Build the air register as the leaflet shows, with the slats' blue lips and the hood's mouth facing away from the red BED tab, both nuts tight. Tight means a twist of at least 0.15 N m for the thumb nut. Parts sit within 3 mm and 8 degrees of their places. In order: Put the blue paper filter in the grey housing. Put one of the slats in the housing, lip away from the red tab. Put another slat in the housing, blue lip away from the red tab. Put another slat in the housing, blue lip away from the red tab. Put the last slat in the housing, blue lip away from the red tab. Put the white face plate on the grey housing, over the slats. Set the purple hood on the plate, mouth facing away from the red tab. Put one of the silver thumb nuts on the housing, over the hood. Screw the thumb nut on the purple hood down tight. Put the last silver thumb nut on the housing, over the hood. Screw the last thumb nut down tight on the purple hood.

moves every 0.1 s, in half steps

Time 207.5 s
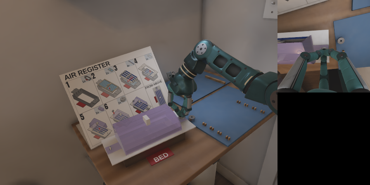C529 R529606402495600498599504485000t500494652i505503651m495503651e579557342

R504514496494604498500i467481470m534481469
R504508496496578498500t500529480
R504498496498538498500
R502494496500490500500i467481469
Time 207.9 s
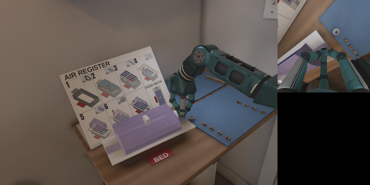C529 R529605401495600498577502436000t500494652i505503651m495503652e582557338

R500494500502440502500m534480468
R500496502506408502500
R500498502506394502500
R500500502506390502500
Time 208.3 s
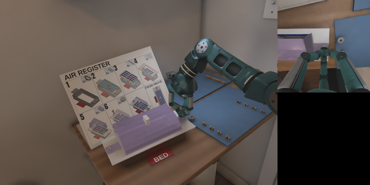C529 R529605401496600498600504501000t500494652i505503651m495503652e579557342

R498500504506388502500
R498504502504406502500
R500512502502448502500t500525483i471483475m530483474
R502518500498502500500t500519488i478487483m523487482
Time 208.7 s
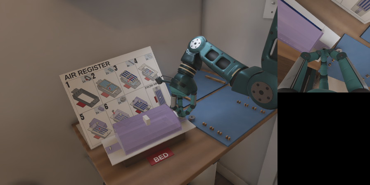C529 R529606401495600498585505552000t500494652i505503651m495503652e574557352

R502514500496560498500t500516490i481489486m520488486
R502516500494598496500t500526482i470483473m531482473
R502516498494612496500t500529479i467481469m534481468
R502516498494612496500i466481469
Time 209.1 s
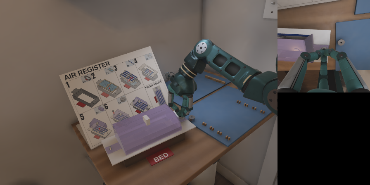C529 R529606402495600498600505496000t500494652i506503651m495503652e578557343

R502516498494606498500
R504514496494596498500
R502514496496560498500t500529480
hold
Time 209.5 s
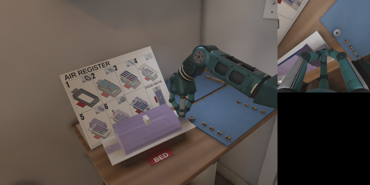C529 R529606402495600499577503436000t500494652i505503651m495503652e582557338

hold
R504514496498502498500
hold
hold
R504504496
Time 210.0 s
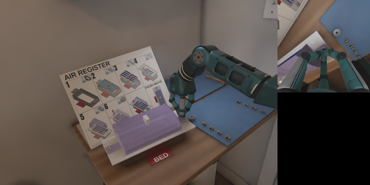C529 R529606402495600499577503436000t500494652i505503651m495503652e583557338

R504494496498496498500
R502492498500460500500
R500494500504420502500
R500498500506400502500
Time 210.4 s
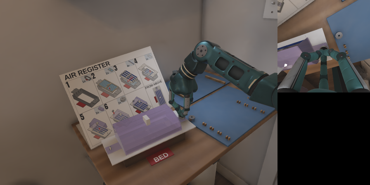C529 R529605401496600498595503470000t500494652i505503651m495503652e581557339

R500500502506392502500
R498500504504388504500
R498500504504392504500
R500508502504426502500t500525483i471483475m530483474
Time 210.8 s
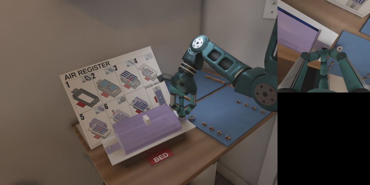C529 R529605401495600498588505547000t500494652i505503651m495503652e575557350

R500518500t500519488i478487483m523487483
R500516498498532498500t500512493i485492490m515491490
R500514498494582498500t500518489i479488484m522487484
R500514498492608496500t500528480i468482470m532481470
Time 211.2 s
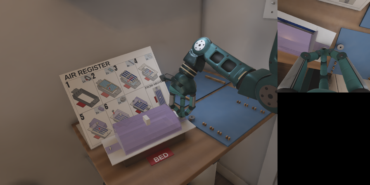C529 R529606401495600498599506516000t500494652i506503652m495503652e576557348

R500514498492614496500t500529479i467481469m534481468
R502514498494610498500
R502514496494604498500
R502508496496578498500i467481469
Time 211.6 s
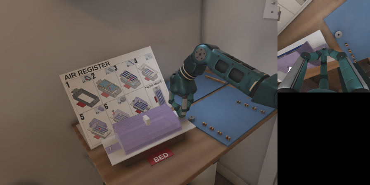C529 R529606402495600498586504449000t500494652i505503651m495503652e581557338

R502498496498538498500
R504492498500490498500m534480468
R502494500504440500500
R500496502504408502500
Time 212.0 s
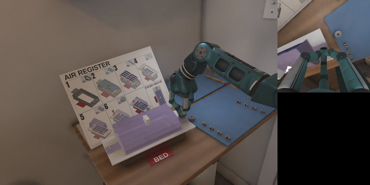C529 R529605401496600498592503461000t500494652i505503651m495503652e581557338

R498498502506394502500
R498498504506390504500
R500500502504388504500
R500504502504404502500t500525483i471483475m530483474
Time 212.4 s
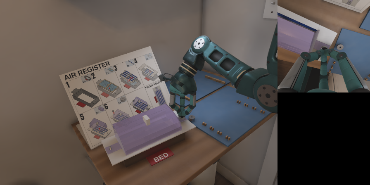C529 R529605401495600498591505540000t500494652i505503651m495503652e576557348

R500514502502450500500t500519488i478487483m523487482
R500518500500504500500t500512493i485492490m515491490
R502514498496558498500t500510495i489493493m512493493
R502514498494596496500t500521487i476486481m524486481
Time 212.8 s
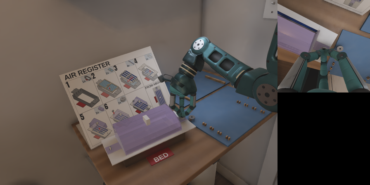C529 R529606401495600498596505526000t500493652i506503652m495503652e575557349

R502514498492612496500t500529479i467481469m534481468
R502514498494612498500
R502514498494608498500i467481469
R502512496494596496500t500529480
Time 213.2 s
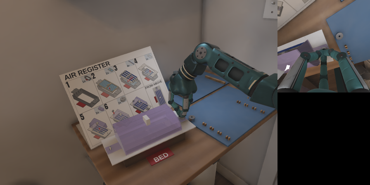C529 R529606402495600498586504449000t500494652i505503651m495503651e581557339

R502502496496558498500
R502494496500514500500
R502492498502464500500i467481469
R502494500504422500500
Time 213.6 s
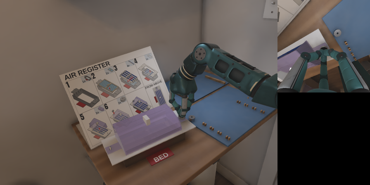C529 R529605401496600497588503453000t500494652i505503651m495503652e582557338

R500498502506400502500
R498500502506390504500
R500500502506388502500
R500500504504392502500t500528480i468482471m533481470
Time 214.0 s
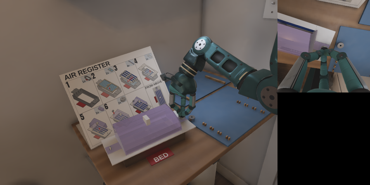C529 R529605401495600499595505531000t500494652i505503651m495503652e576557346

R500508502502426502500t500522486i475485480m526485479
R500518500t500515491i482489487m519489487
R500516500498532498500t500509494i490494493m511494493
R500514500496584498500t500515491i483490487m518490487
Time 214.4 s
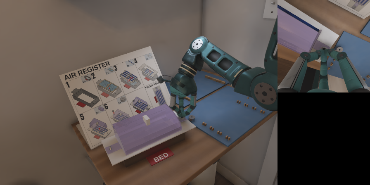C529 R529606401495600498593505535000t500493652i506503651m494503651e575557351

R500514500494608496500t500525483i471483475m529483474
R502514498492612496500t500529480i467481470m533481469
R502514498494610498500
R504514498496604498500
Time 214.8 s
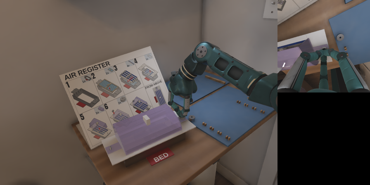C529 R529606401495600498590504457000t500494651i505503651m495503651e580557340

R502508498496578498500m534481469
R502496498498538498500t500529480i467481470
R502492498500490498500
R500494500502440500500
